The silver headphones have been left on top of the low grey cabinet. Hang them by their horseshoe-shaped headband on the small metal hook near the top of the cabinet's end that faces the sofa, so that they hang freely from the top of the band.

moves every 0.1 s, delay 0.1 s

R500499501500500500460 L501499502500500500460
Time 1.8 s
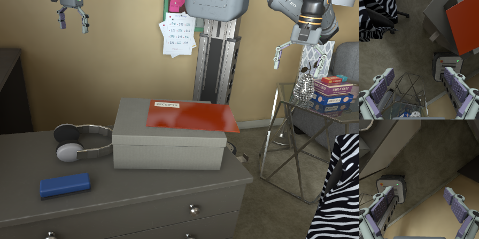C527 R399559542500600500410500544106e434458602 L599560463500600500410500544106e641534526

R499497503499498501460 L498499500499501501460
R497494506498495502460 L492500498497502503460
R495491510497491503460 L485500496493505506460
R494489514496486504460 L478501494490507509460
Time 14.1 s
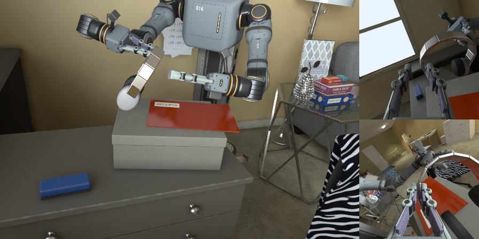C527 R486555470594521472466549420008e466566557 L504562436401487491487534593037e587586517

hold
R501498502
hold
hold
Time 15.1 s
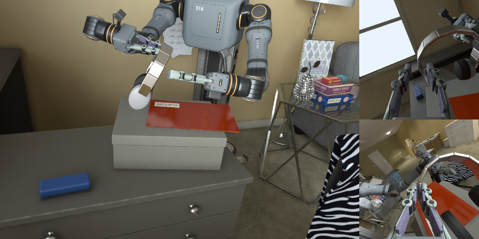C527 R491553470595516473469552420008e468568556 L504561436401488491487534593037e586586517

L491495502499498499500
L482492503499497498500
L474491502
L472494500
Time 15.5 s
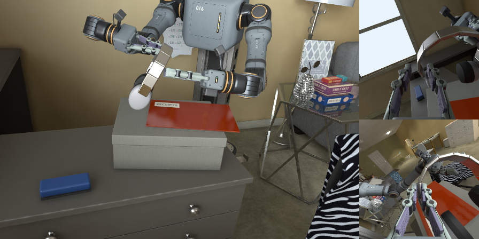C527 R491553470595516473469552420008e468568556 L500560436401489489486535593037e584586517

L475496498
L480497499
L489497500
L496498501
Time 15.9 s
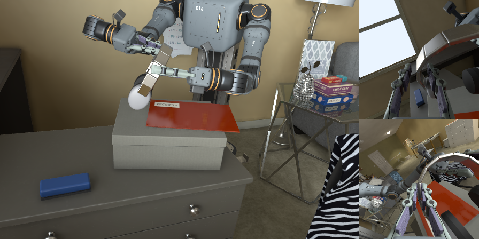C527 R490553470595516473469552420008e468568556 L491559435401489489486534593037e577583516

hold
L501499502500499500463
hold
hold
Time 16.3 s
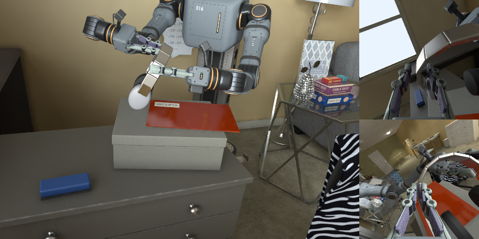C527 R490553470595516473469552420008e468568556 L490559435401489488485535593035e576583516

L500498501
hold
hold
hold
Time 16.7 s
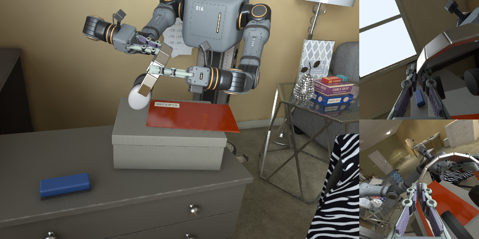C527 R490553470595516473469552420008e468568556 L490559435401489488485534593007e576583516

hold
R501499501500500500518
hold
hold
hold
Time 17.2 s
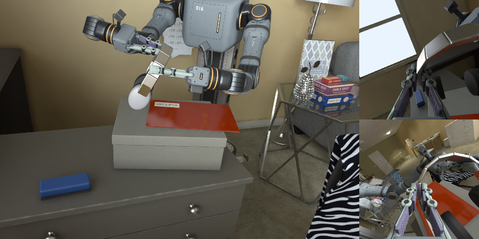C527 R490553470595516473469552420013e468567556 L490559435401489488485535593007e576583516

R500499502
hold
R497498503 L500498502500500500500
R492497504
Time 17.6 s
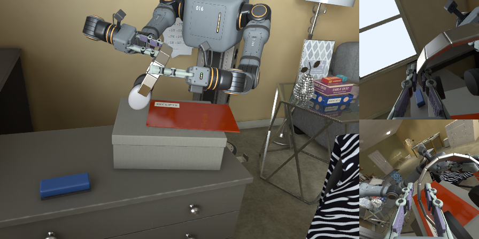C527 R490553470595516473469552420026e468567556 L490559435401489488485535592007e576583516

R484496506 L505499500
R478495508 L515500498
R472494510499500500534 L529499496502501497500
R468493511 L543496496503501493500
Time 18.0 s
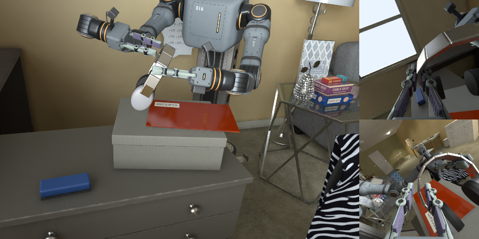C527 R484552471595516473469552420026e465566557 L493559434401490488485535592007e578583516

R468493510 L554493497504502490500
R474494509 L559492499505502487500
R484496506 L561493501507503484500
R493497504 L561494503507503482500
